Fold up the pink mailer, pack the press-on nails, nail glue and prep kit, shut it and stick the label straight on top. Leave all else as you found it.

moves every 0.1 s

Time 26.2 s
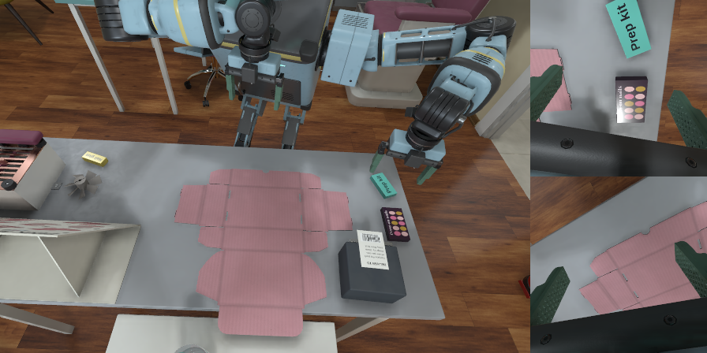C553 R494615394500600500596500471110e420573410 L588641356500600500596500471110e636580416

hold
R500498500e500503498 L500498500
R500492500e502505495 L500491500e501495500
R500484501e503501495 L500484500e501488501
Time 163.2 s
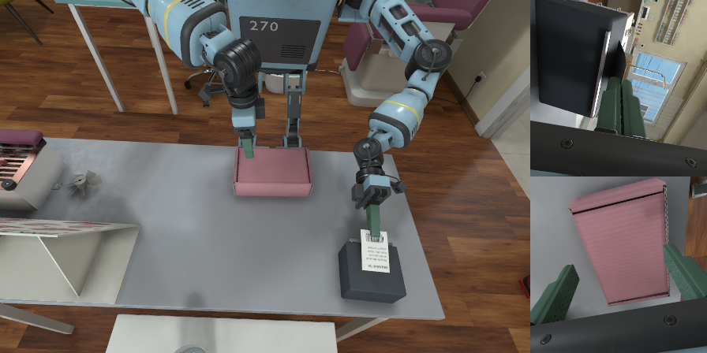C553 R492628371511599500498500600088e431557421 L564643314489520403497402480000e613601424

L498483494507500499500
L499483494500500500500
L499484493495500501500
L499492496496500501500e498500499
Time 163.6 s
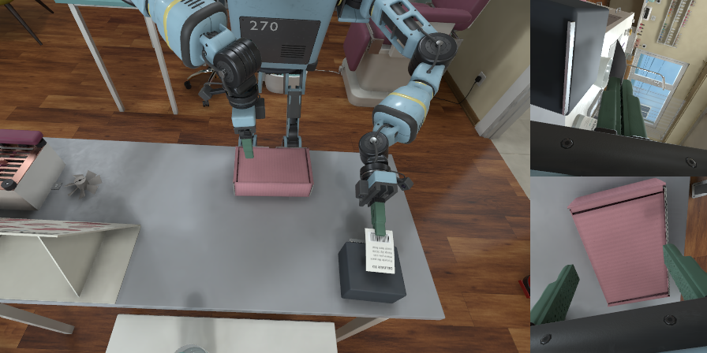C553 R492628371511599500498500600088e431557421 L563636311489520403497402481000e612596422

L500497499
hold
hold
L491496511
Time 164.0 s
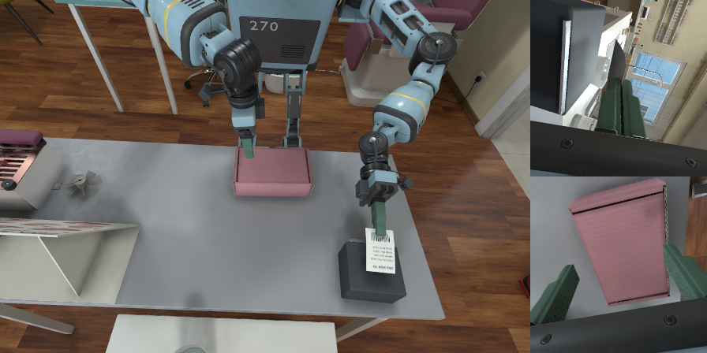C553 R492628371511599500498500600088e431557421 L563636312489519402497402481000e612595422

L480491523500499500500
L472487531500498500500
L469488535500498500500e500492498
L468492537500498500500e496495497
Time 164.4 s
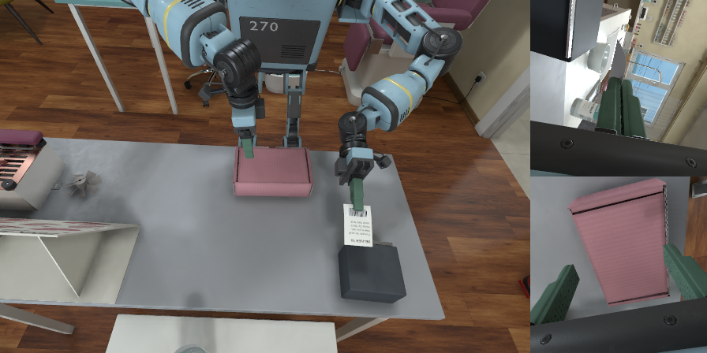C553 R492628371511599501498500600088e431557421 L551631326492519402498402481000e614592422

L467497538e492500496
L467499538500498500500e487504495
L467503538500498500500e484508495
L467502537499498500500e481509494
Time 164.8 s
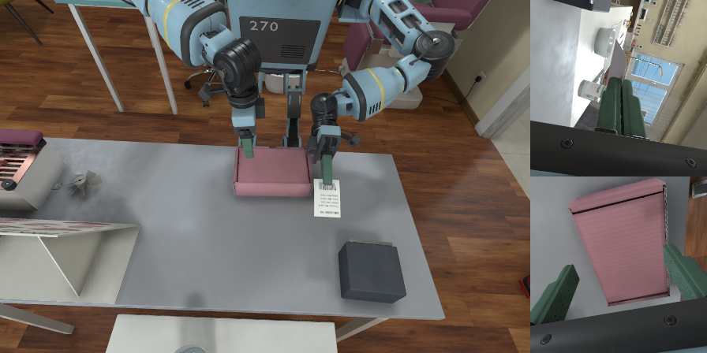C553 R492628371511599500498500600088e431557421 L536631343494519402499402481000e609593420

L467504537500498500500e477510493
L467504538500498500500e474511494
L467503538500498500500e472511495
L467506538500498500500e469512495
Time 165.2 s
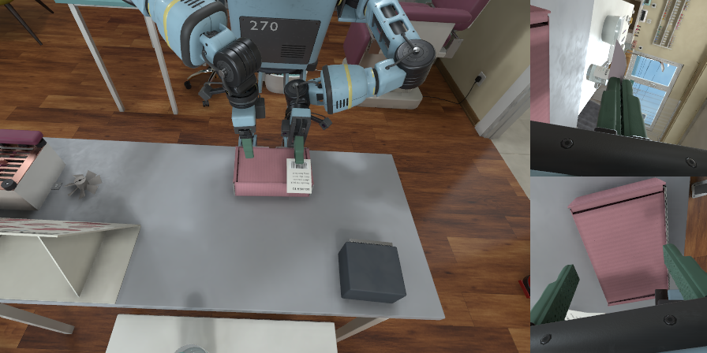C553 R492628371511599500498500600088e431556421 L521632359497519402499402481000e598598417

L469510536500498500500
L469514536500498500500
L470516534500498500500
L474516530
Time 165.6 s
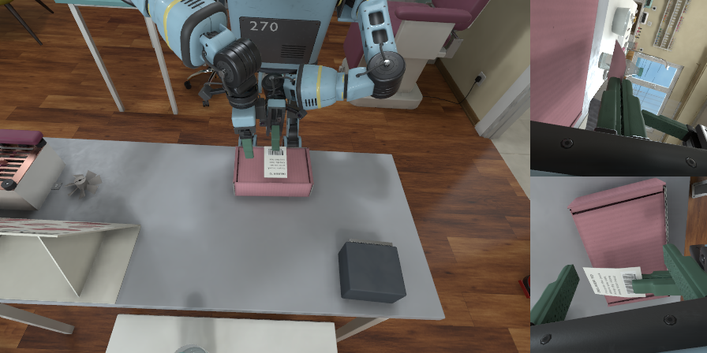C553 R492628371511599500498500600088e431557421 L507638375500519402500402481000e583607417

L480513524500499500500
L489508513
hold
hold
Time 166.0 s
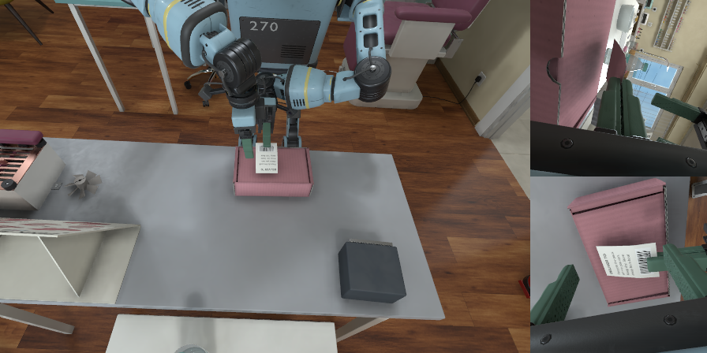C553 R492628371511599500498500600088e431557421 L503641379501518402500402482000e576611418

hold
hold
R507508498499500502460 L500504500500501500500e500498499
R514517496499500504460 L500508500500502500500
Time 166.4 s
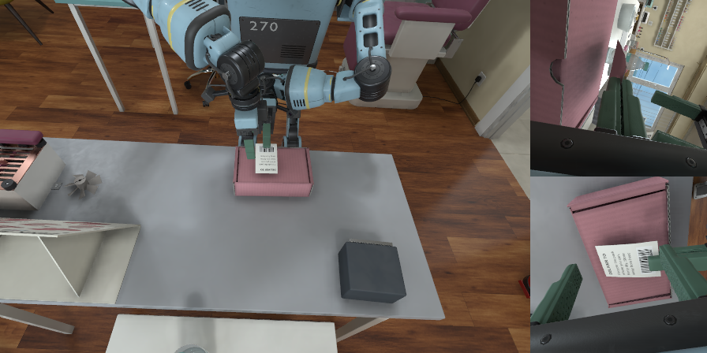C553 R494631371509600500498501600074e432557421 L503642379499518402500402482000e576611418

R519523496499500505460 L500509500
R520524495498501505460 L500508500
R517523496498501504460 L499507501
R513522499499500503462 L500507501
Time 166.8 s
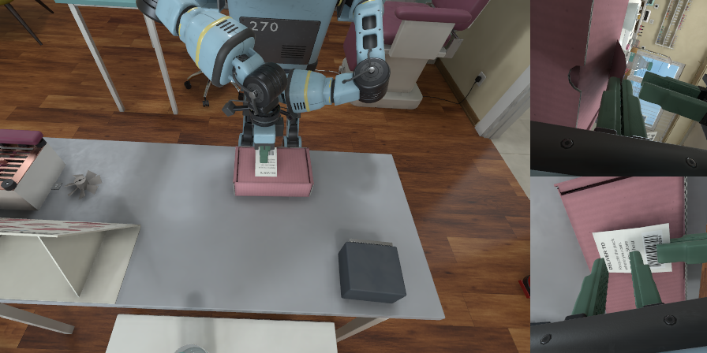C553 R502641369502600497499503600017e443563418 L503646380499518402500402482000e576612419

R508521501499500502500 L500507501
R504519502e507507498 L500506501
R501516502e505505498
R500515502
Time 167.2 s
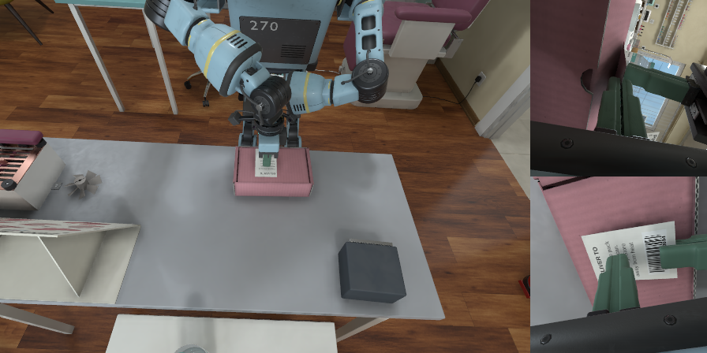C553 R504649370501600497499503600000e447566417 L503648380499518402500402482000e576613419

R500516501
R500513500 L500499500
R499511500
L500497500499500500513
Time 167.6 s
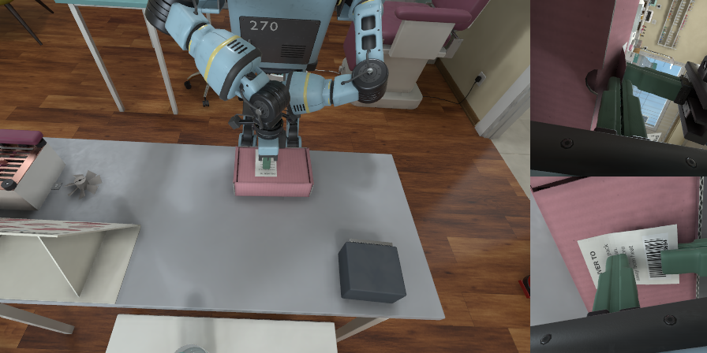C553 R504651370501600497499503600000e447569416 L503649380499519402499402481002e576614419

hold
L500497500
L499498499
L500497501
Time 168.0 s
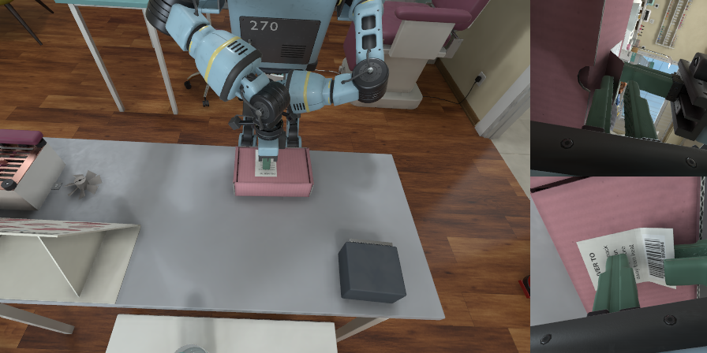C553 R504652370501600497499503600000e447569416 L503647380499518402499402482013e576613419

L500496511
L501494520
L503493523
R500505500 L507492523502500500500e502498499
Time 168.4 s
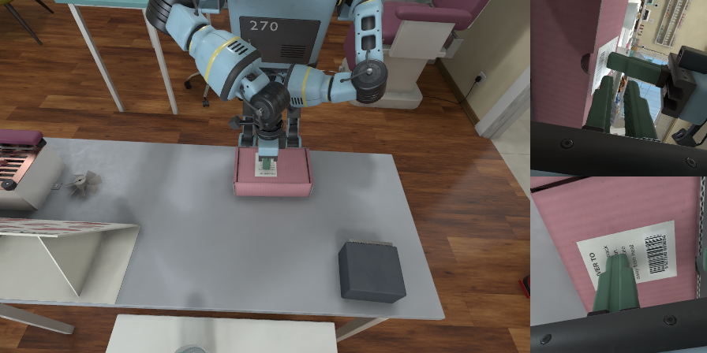C553 R504652370501600497499503600000e447569416 L503644389498519402499402481013e575614420

R500500500 L518491520506500500500e515494497
R500495498 L530490517510500500500e529493497
R500494489 L537490515512500500500e537492499
R500497483 L537490514512500500540e538492501
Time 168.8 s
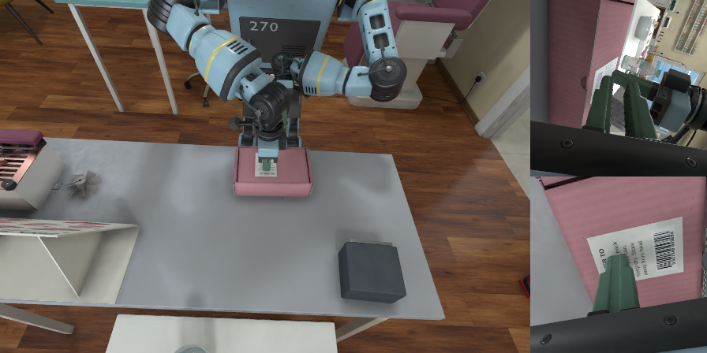C553 R504650367501600497499503600000e448569416 L517639397498534406500406466013e586611419

R500505488 L531493511510500500540e532493503
R500510495 L524495508508500499536
R500508499 L513497504505499499500
R499505500
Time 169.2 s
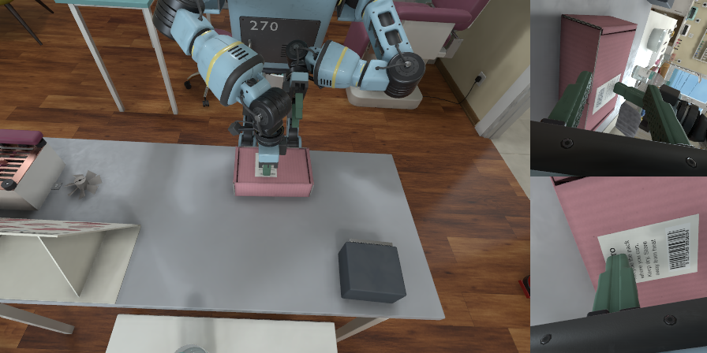C553 R504652365501600496499504600000e450572416 L525637401499543410499410457055e597609420

R499500500
R499495504
R500495521e488483503
R501499537
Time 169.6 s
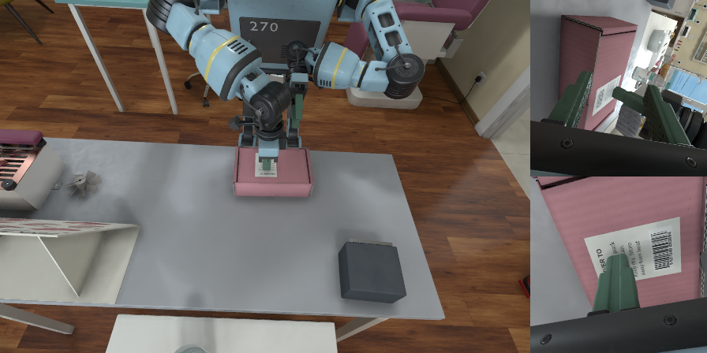C553 R504651371501600497499503600000e448568416 L525638400499543410499410457055e597609420

R500506529
R500510510
R500509500
R500505499
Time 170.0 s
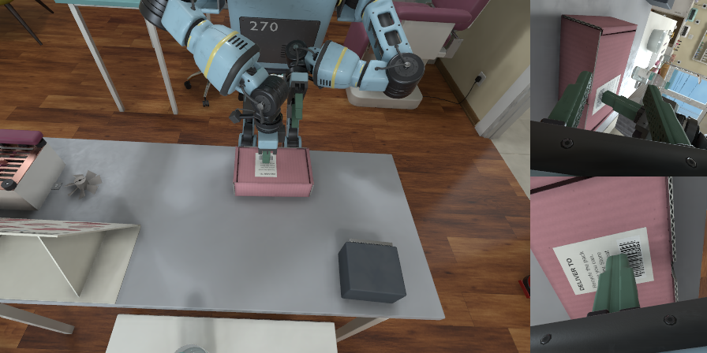C553 R504652376501600496499504600000e444566417 L525638401499543410499410457055e597609420

R500500499
R500495501
R501494510
R501498518
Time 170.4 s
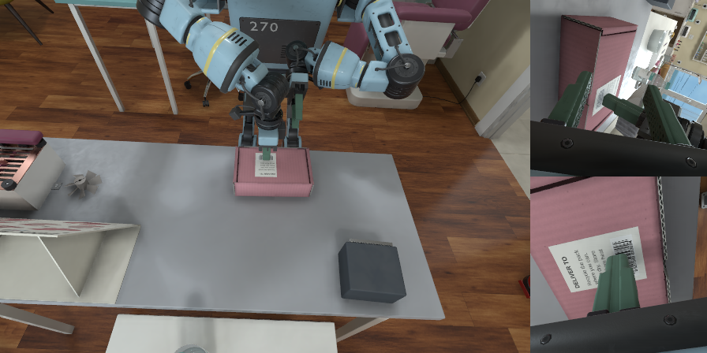C553 R504651379501600497499503600000e443565417 L525638400499543410499410457055e597609420

R500506514
R499511504
R500509500
R500504499e503499500
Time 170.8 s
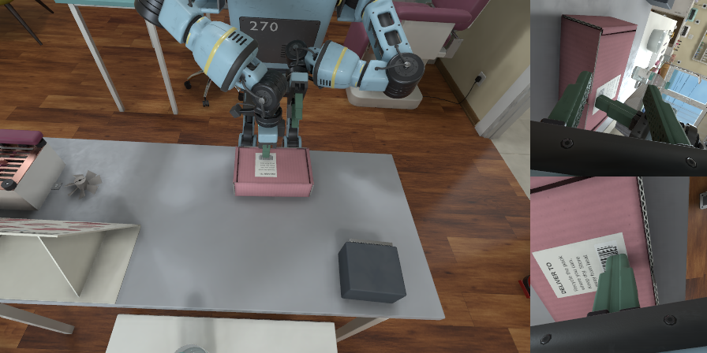C553 R504652382501600497499503600000e442565417 L525638401499543410499410457055e597609420

R500494499
R499480498500500500540
R493467495500500498540
R487462491501500497540
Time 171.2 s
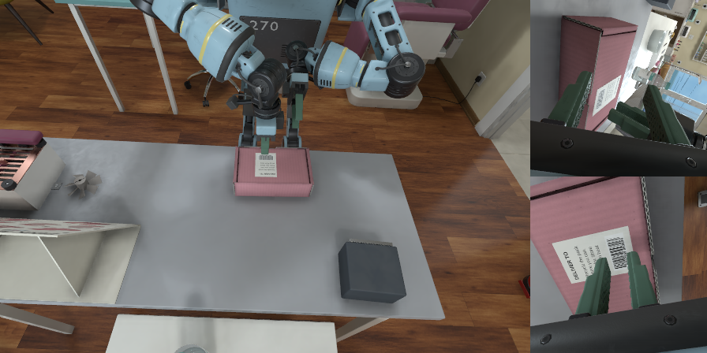C553 R502642380503600497499503600026e440560419 L525638400499543410499410457055e597608420

R482464488502499495540e480487507
R479467485502499494540
R481472486502500495540
R486480491502500497500
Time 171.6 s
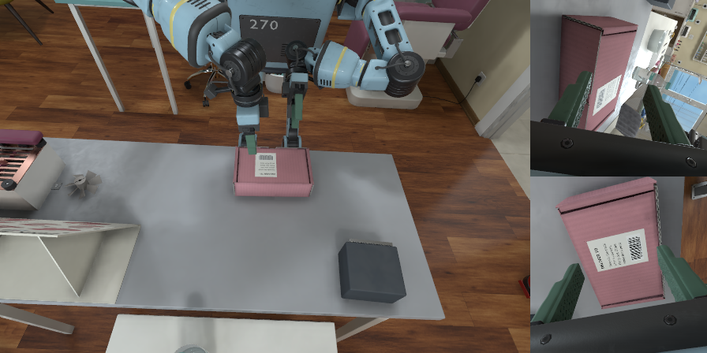C553 R494629374510599500499500600084e431556421 L525638400499543410499410457055e597608421

R493488495500500498500
hold
hold
hold
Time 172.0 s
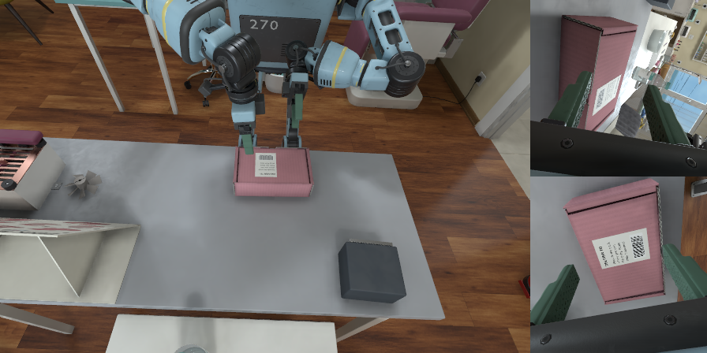C553 R492627373511599500499500600088e429556422 L525638400499543410499410457055e597608421

hold
hold
hold
hold
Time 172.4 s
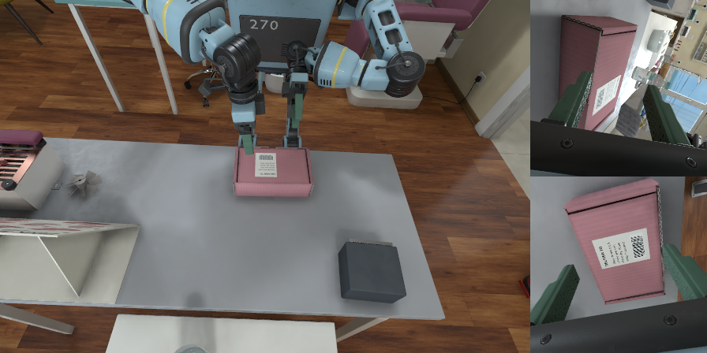C553 R492627373511599500499500600088e429556422 L525638400499543410499410457055e597608421

hold
hold
hold
hold
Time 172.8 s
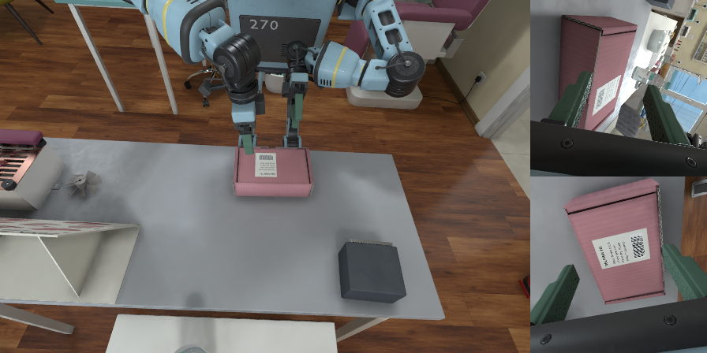C553 R492627373511599500499500600088e429556422 L525638400499543410499410457055e597608421

done
